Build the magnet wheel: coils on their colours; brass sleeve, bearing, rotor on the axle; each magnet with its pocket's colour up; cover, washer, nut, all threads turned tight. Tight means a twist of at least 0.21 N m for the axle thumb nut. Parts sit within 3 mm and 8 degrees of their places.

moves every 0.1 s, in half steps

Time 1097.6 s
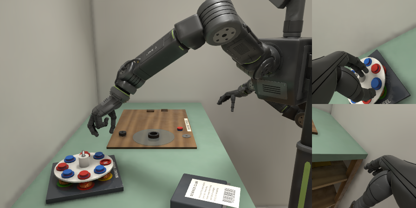C516 R596605603465593497442480579081t513490603i518589604m503590605r489590602l476588586e681603549 L459577443500600500594500534033t513484605i520437606m505437605r492466555l482467550e540496423

hold
L505494504500504500500
hold
L503498499
hold
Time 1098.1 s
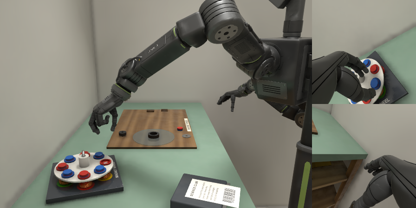C516 R596605603465593497442480579081t513490603i518589604m503590605r489590602l476588586e681603549 L459576443500600500595500531033t513484605i520437606m505437605r492466555l482467550e541495422

hold
Le505524481
Le511544468
Le512562459
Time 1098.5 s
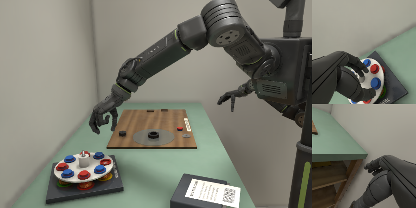C516 R596605603464593497442480579081t513490603i518589604m503590605r489590602l476588586e681603549 L460576443500600500595500531033t513484605i520437606m505437605r492466555l482467550e542497420

Le513568460
Le509572465
Le511572468
Le508570473
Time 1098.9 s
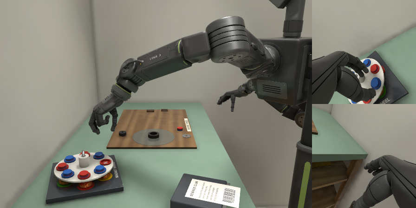C516 R596605603464593497442480579081t513490603i518589604m503590605r489590602l476588586e681603549 L460576443500600500595500531033t513484605i520437606m505437605r492466555l482467550e544507414

Le509572476
Le507570481
Le508566484
hold
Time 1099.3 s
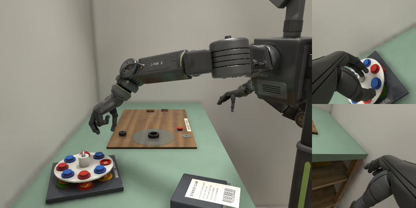C516 R596605603465593497442480579081t513490603i518589604m503590605r489590602l476588586e681603549 L460576443500600500595500531033t513484605i520437606m505437605r492466555l482467550e546518411

hold
hold
hold
hold
hold
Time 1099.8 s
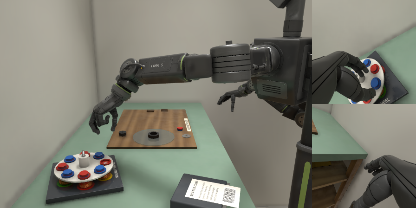C516 R596605603465593497442480579081t513490603i518589604m503590605r489590602l476588586e681603548 L460576443500600500595500531033t513484605i520437606m505437605r492466555l482467550e546521411

B497503500
B490509500
B481518500
B472526500
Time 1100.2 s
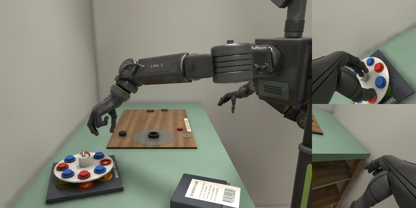C516 R596606597464593497442480579081t513490603i518589604m503590605r489590602l476588586e681603543 L459576438500600499595500531033t513484605i520437606m505437605r492466555l482467550e546521406

B464533500
B458539500
B453543501
B450546501
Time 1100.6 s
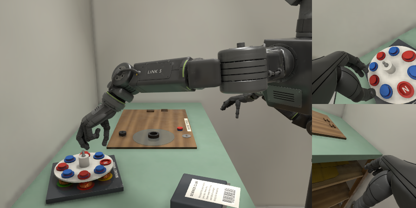C516 R594605572465593497442480579081t513490603i518589604m503590605r489590602l476588586e680603521 L458576412500600500595500531033t513484605i520437606m505437605r492466555l482467550e545521383

B450546500
B451546500
B454543500
B458538500
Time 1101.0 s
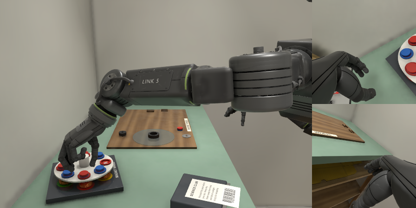C516 R593605545464593497442480579081t513490603i518589604m503590605r489590602l476588586e678603494 L456576385500600500595500531033t513484605i520437606m505437605r492466555l482467550e543521355

B465532500
B473525501
B482518501
B490509500
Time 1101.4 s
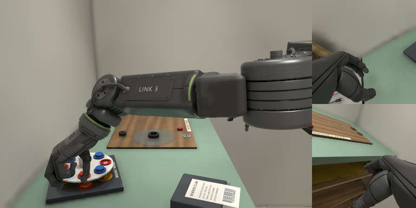C516 R592605530464593498442480579081t513490603i518589604m503590605r489590602l476588586e678603478 L456576370500600500595500532033t513484605i520437606m505437605r492466555l482467550e543521339

hold
hold
hold
hold
